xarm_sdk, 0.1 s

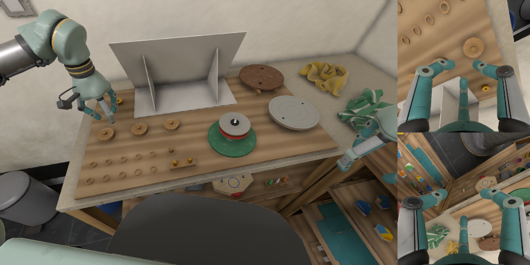R 324 -295 1049, 0 0 -100, 66 75 0, 72, tips 0 -43 146, 38 22 146, -38 22 146. L 455 356 965, 0 0 -100, -34 94 0, 40, tips 0 28 147, 24 -14 147, -24 -14 147. Base. Head 8 50. Camera 100 11 1356, 63 9 -77, 14 -99 0
right.set_servo_cartesian([324.4, -295.0, 1048.7, -179.9, 0.1, 139.0])
right.set_gripper_position(428)
right.move_thumb(0.0, -43.4, 146.3)
right.move_index(38.0, 21.9, 146.3)
right.move_middle(-38.1, 21.9, 146.4)
left.set_servo_cartesian([455.5, 356.3, 964.7, -179.8, -0.1, -159.8])
left.set_gripper_position(237)
left.move_thumb(0.0, 28.1, 146.7)
left.move_index(24.1, -13.9, 146.9)
left.move_middle(-23.8, -13.9, 147.0)
base.move(0.0, 0.0, 0.0)
head.move(8.0, 50.1)

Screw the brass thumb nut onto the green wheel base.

right.set_servo_cartesian([324.7, -294.8, 1048.7, -179.9, 0.1, 139.0])
right.set_gripper_position(430)
right.move_thumb(0.0, -43.7, 146.4)
right.move_index(38.3, 22.1, 146.4)
right.move_middle(-38.4, 22.2, 146.4)
left.set_servo_cartesian([503.8, 393.9, 952.3, -180.0, 0.0, -159.8])
left.set_gripper_position(238)
left.move_thumb(0.0, 27.8, 146.8)
left.move_index(24.5, -14.2, 147.0)
left.move_middle(-23.8, -14.0, 147.1)
base.move(-0.1, 0.0, 0.0)
